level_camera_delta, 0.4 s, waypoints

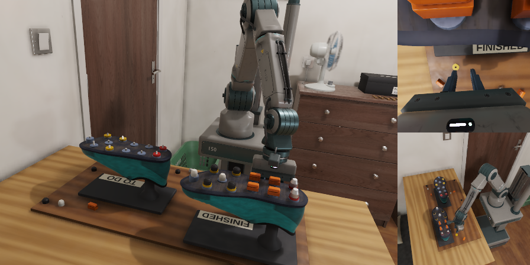R 218 444 666, -4 99 -13, -97 -1 24, 31. Base. Camera 1334, 2 36 93, 100 -6 0

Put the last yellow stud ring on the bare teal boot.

R523545487504502499500 B500500500
